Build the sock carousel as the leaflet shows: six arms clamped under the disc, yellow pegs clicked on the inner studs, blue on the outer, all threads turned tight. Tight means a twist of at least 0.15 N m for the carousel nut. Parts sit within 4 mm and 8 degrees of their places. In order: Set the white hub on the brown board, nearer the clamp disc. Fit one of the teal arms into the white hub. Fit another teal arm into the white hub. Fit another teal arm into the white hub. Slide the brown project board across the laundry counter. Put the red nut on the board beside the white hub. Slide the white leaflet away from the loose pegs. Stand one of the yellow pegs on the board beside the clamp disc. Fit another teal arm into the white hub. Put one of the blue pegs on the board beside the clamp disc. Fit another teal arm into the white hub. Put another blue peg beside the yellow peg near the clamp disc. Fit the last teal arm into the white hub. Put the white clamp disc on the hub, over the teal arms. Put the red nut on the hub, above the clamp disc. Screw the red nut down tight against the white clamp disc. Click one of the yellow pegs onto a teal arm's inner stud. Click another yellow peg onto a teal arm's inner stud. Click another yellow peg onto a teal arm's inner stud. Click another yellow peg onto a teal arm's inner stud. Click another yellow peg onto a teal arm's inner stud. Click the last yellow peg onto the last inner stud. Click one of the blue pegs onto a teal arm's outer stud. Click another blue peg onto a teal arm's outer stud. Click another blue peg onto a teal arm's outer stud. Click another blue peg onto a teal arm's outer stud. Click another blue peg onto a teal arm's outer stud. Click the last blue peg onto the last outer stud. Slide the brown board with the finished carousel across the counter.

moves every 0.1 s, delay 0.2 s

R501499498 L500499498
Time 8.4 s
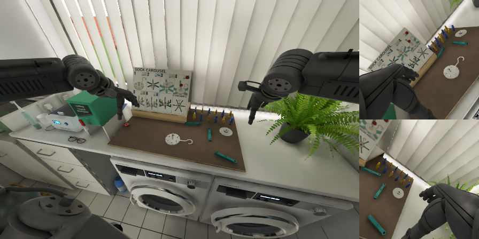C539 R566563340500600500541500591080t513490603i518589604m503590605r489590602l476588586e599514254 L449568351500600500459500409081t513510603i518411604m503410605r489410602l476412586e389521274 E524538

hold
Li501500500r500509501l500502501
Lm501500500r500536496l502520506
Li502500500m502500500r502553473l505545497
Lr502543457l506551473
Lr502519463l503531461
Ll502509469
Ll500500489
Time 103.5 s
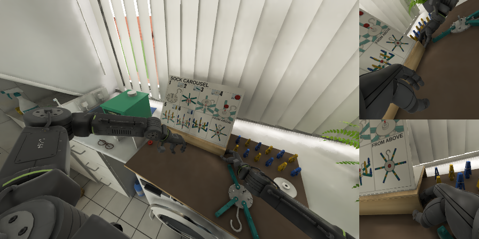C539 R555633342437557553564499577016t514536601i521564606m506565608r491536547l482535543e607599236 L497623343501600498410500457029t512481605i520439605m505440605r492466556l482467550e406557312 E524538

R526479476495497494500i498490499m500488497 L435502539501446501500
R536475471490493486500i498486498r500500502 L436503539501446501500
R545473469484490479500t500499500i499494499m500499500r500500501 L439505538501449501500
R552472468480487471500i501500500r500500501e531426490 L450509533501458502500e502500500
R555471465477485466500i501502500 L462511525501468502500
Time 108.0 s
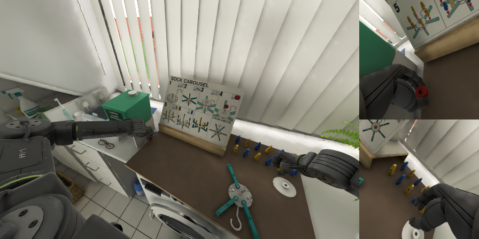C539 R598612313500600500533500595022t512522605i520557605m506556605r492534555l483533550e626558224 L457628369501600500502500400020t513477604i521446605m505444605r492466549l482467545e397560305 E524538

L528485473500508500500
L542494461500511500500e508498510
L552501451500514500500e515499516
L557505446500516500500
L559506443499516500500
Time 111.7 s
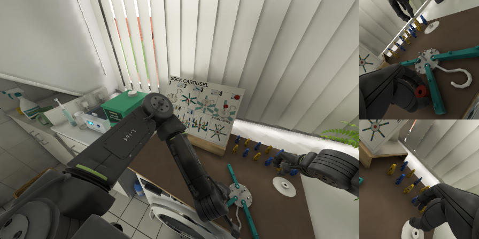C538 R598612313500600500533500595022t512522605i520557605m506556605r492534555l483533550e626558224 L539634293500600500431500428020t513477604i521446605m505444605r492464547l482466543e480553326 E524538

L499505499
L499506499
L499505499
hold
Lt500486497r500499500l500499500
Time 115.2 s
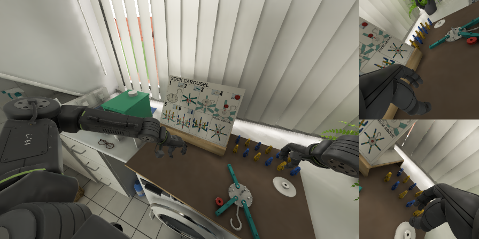C538 R598599313500600500533500595022t512522605i520557605m506556605r492534555l483533550e626554223 L496614334500600499409500460040t512487605i520435606m505435605r492466555l483467550e406548313 E524538

L494497505500502500500
hold
L500499499
hold
B498502501
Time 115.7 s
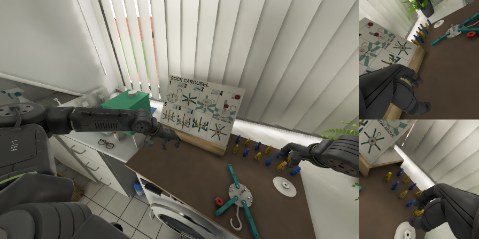C539 R598599313500600500533500595022t512522605i520557605m506556605r492534555l483533550e626554223 L490611340500600500407500465040t512487605i520435606m505435605r492466555l483467550e400550308 E524538

B492506503
B483512506
B474519509
B467525512
B460529515
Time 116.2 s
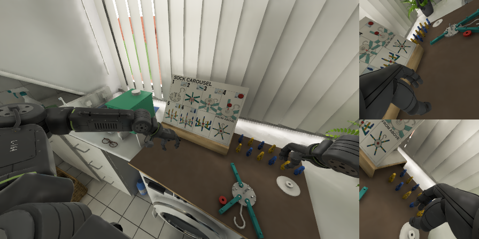C539 R598599312499600500533501595022t512522605i520557605m506556605r492534555l483533550e626553222 L489612339499600500406499465040t512487605i520435606m505435605r492466555l483467550e400550308 E524538

B454533517
B450536518
B448538518
B447539519
B448538519
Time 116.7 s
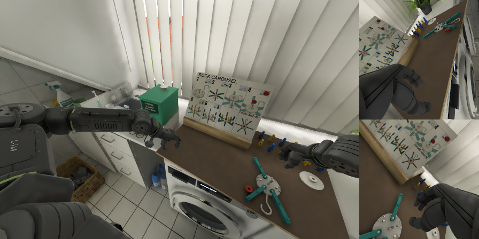C539 R598599312500600500533500595022t512522605i520557605m506556605r492534555l483533550e629554223 L490611339500600500406500465040t512487605i520435606m505435605r492466555l483467550e403550310 E524538

B450536518
B453534517
B459530515
B466525513
B473520510
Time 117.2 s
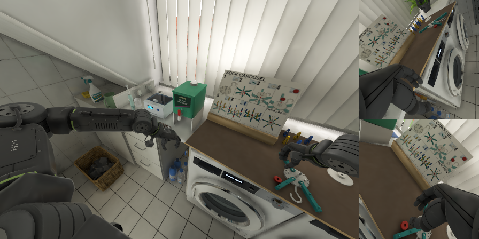C538 R599599313500600500533500595022t512522605i520557605m506556605r492534555l483533550e630554224 L490612340500600500406500465040t512487605i520435606m505435605r492466555l483467550e404550310 E524538

B481514507
B490508503
hold
hold
hold
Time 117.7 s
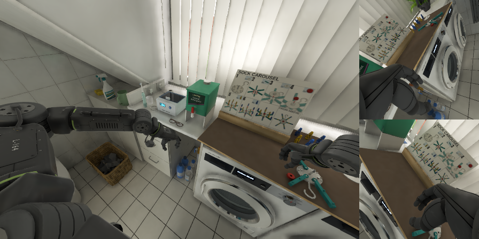C538 R599599313500600500533500595022t512522605i520557605m506556605r492534555l483533550e628554224 L491611340500600500406500465040t512487605i520435606m505435605r492466555l483467550e402550309 E524538

hold
hold
hold
hold
hold
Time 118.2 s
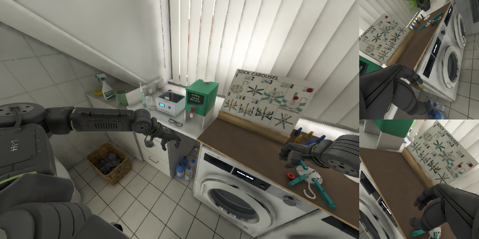C538 R598599313500600500533500595022t512522605i520557605m506556605r492534555l483533550e627554223 L490611340500600500406500465040t512487605i520435606m505435605r492466555l483467550e400550308 E524538

hold
R500503499e500504501 L500503499e501504501
R499510498e500511501 L499510498e500510500
R499519498e500520501 L499519498e501520501
R500527499e500525501 L500527499e502524502
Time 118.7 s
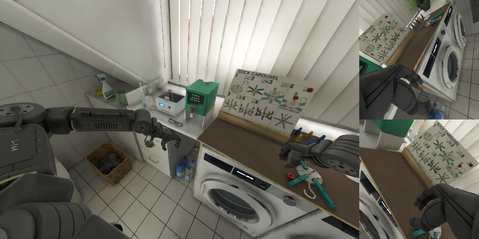C539 R598599313500600500533500595022t512522605i520557605m506556605r492534555l483533550e626553223 L490612340500600500406500465040t512487605i520435606m505435605r492466555l483467550e400549308 E524538

R500530499e500527501 L500530499e502526502
R500529499e500527501 L500529499e502526502
R500525499e500525501 L500525499e501524501
R500523499e500525501 L499523499e500525500
R499525499e500526501 L499525499e500526500
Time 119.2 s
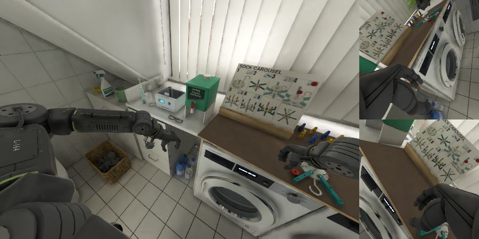C539 R598601313500600500533500595022t512522605i520557605m506556605r492534555l483533550e626553223 L490614340500600500406500465040t512487605i520435606m505435605r492466555l483467550e400549308 E524538

R499527499e500528501 L500527499e501528501
R499528499e500529501 L500529499e501528501
R500527499e500529501 L500527499e501529501
R500523499e500526501 L500522499e500526500
R500515499e500519501 L500515499e500520500
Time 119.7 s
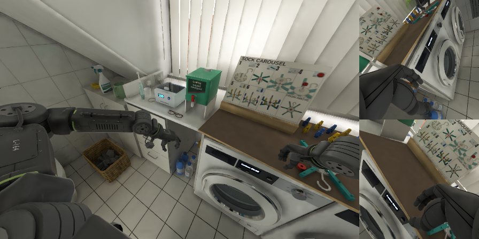C539 R598600313500600500533500595022t512522605i520557605m506556605r492534555l483533550e626553223 L490613340500600500406500465040t512487605i520435606m505435605r492466555l483467550e400549308 E524538

L500507499
hold
hold
hold
E497500
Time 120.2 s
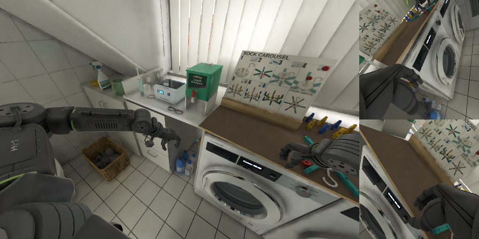C539 R598599313500600500533500595022t512522605i520557605m506556605r492534555l483533550e626553223 L490611340500600500406500465040t512487605i520435606m505435605r492466555l483467550e400550308 E524538

E482498
E455494
E421489
E390486
E368483
E356481
